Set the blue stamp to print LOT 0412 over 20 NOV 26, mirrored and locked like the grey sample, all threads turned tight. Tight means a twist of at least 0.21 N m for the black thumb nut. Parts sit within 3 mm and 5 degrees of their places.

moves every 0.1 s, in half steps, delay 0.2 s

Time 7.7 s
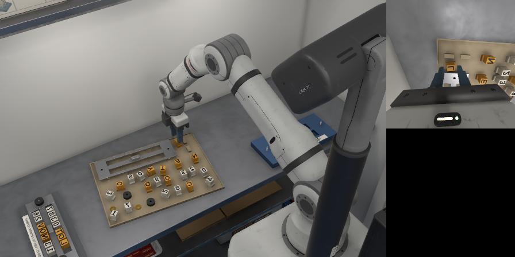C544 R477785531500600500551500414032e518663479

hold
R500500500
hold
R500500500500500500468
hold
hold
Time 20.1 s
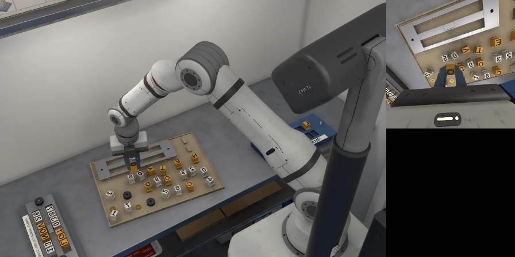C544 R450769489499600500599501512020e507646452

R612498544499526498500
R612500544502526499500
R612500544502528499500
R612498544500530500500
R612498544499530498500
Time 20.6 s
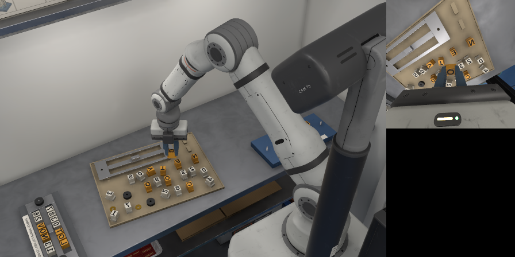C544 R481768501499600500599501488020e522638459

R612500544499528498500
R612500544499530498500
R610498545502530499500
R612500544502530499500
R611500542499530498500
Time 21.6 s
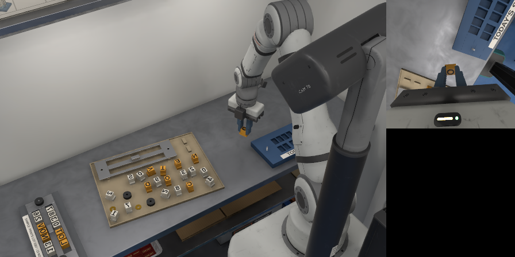C544 R542768525498600500577501436020e556634472

R612502544500526500500
R612502544500524500500
R610506545499522498500
R607514544501522497500
R599528540502520499500
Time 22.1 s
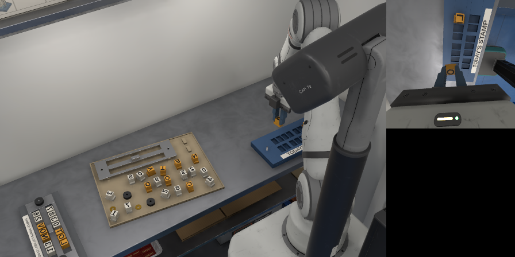C544 R573769537499600500560500420020e573639479

R583540531500516500500
R549548519
R516548506502504499500
R500534500
R499518498
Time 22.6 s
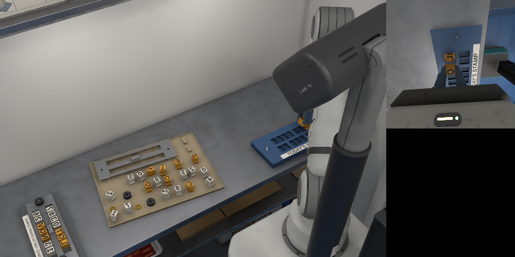C544 R590780544499600500549501413020e583649486

hold
hold
hold
R500500500
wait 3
R499502498
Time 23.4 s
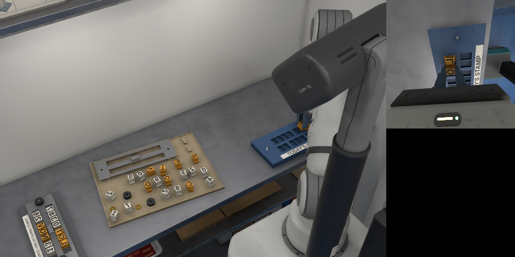C544 R590782544499600501549501413020e583650488

R497504499499500498500
R497510499
R500514500
R500514500
R500516500
hold
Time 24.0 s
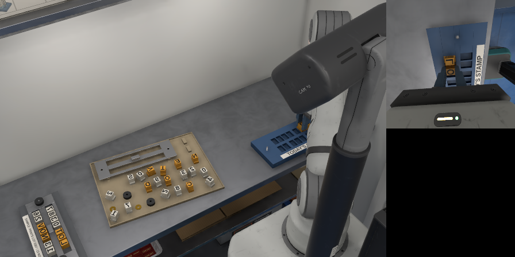C544 R590785544500600500549500413020e583652489

hold
R500502500500498500512
hold
R500502500500500500500
hold
R500496500
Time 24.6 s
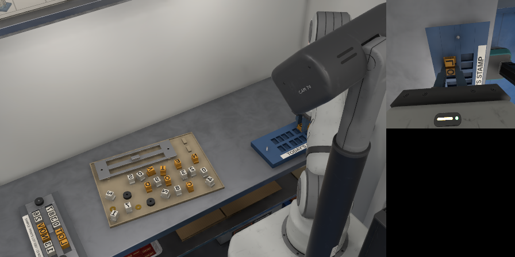C544 R590786544500600500550500413030e583653489

R500480500
R495462498
R470446488500504500500
R440442476500506500500
R409456468500508500500
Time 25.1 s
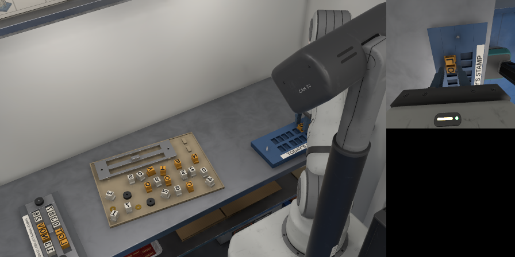C544 R589780544500600500549500413032e581648486

R391474461498512501500
R385488457498514501500
R384494456500512500500
R384498456500514500500
R384500456500514500500
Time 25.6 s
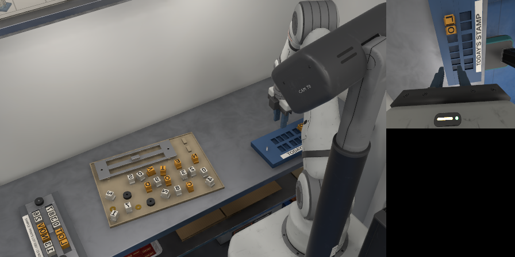C544 R562772534500600500540500408032e565638478

R382500457501514502500
R382500457501516502500
R384500456498516501500
R384500456498516501500
R384500456501516502500
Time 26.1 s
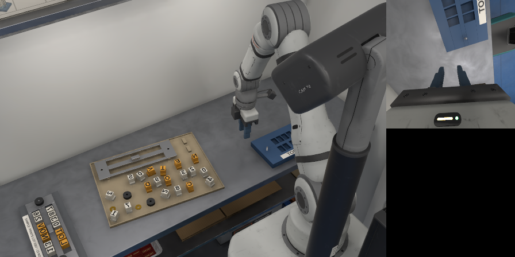C544 R530772522500600501527501404032e546637472

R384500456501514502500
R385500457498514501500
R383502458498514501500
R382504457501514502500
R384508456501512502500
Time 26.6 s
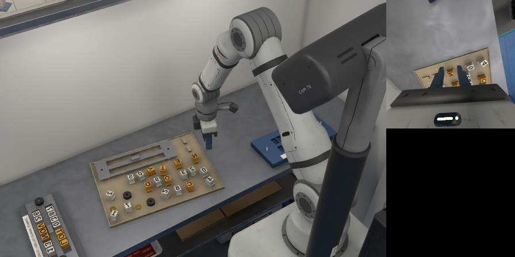C544 R498772510500600500513500401032e528639465

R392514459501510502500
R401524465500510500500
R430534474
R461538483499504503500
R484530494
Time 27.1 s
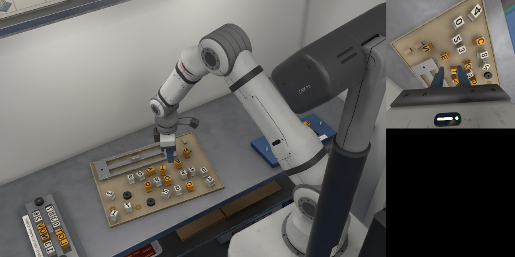C544 R469776499500600501502501400032e512647460

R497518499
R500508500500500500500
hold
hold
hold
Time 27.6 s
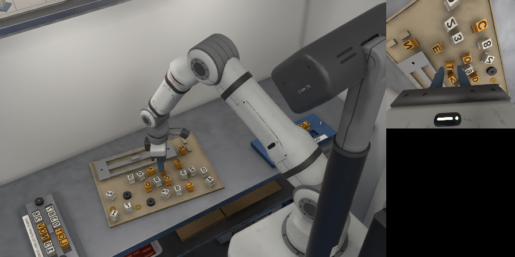C544 R466782497499600500501500400032e509651461

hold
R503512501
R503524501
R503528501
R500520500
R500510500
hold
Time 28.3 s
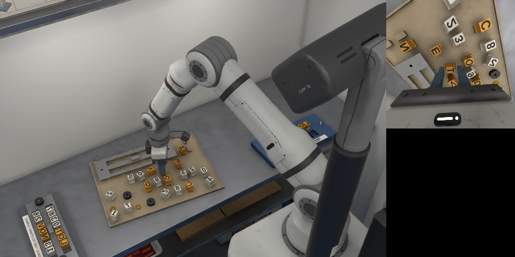C544 R466787498500600500501500400032e508654462

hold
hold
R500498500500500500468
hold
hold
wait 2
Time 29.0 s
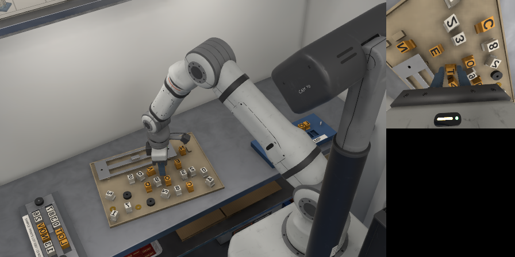C544 R466788498499600500501500400023e508654462

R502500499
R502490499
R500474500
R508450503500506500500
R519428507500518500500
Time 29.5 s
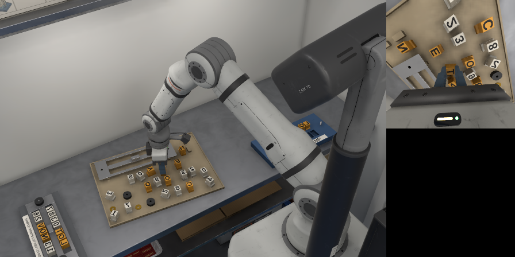C544 R466786498499600500501500400020e509653462

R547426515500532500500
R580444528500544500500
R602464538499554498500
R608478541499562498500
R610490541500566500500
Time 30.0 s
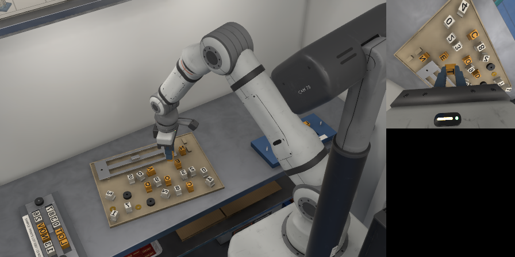C544 R479770502499600500473500404020e523639461

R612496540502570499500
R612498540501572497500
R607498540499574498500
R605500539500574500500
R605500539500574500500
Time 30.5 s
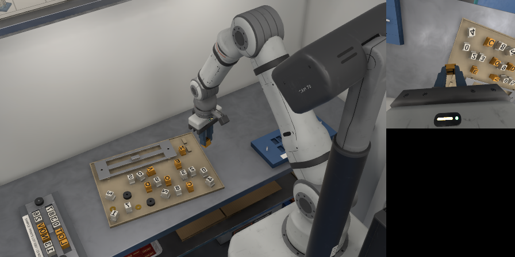C544 R509768513500600500420500440020e539635466

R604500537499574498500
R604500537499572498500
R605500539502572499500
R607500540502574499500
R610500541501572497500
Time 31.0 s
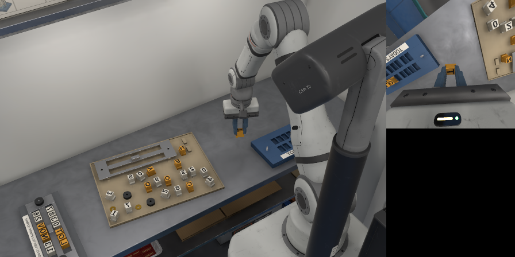C544 R538768524499600500400499506020e555635472

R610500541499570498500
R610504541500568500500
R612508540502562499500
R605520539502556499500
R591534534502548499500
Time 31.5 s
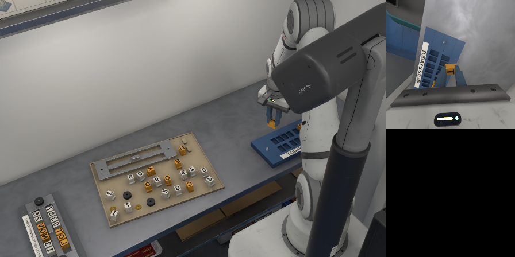C544 R568769535499600500425499567020e572638478

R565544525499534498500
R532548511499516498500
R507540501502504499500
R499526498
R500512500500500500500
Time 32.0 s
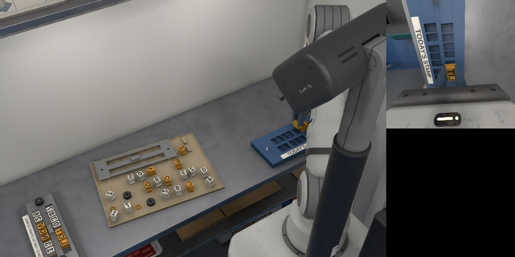C544 R586779541500600500450500587020e580647486

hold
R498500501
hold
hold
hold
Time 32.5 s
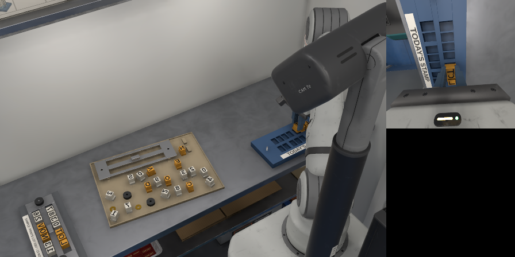C544 R585782541500600500450500587020e580649487

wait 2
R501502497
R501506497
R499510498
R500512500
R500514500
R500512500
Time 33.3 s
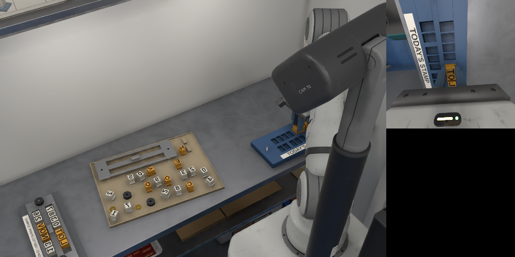C544 R585784541500600500450500587020e580650488

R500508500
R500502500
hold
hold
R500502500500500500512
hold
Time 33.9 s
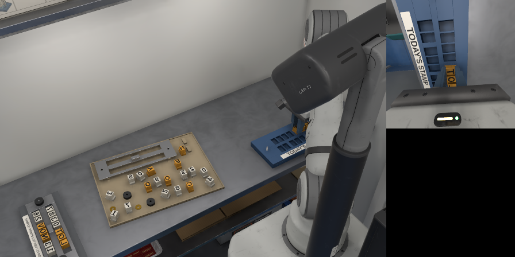C544 R585785541500600500450500587020e580651488

hold
hold
hold
hold
R500488500
R500470500
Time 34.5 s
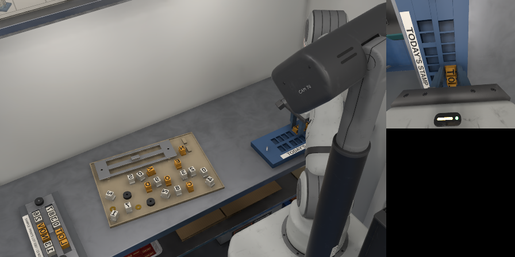C544 R585786541500600500450500587032e580651488

R483454493
R454444482500498500500
R420450472500496500500
R397466465500496500500
R385482459500496500500
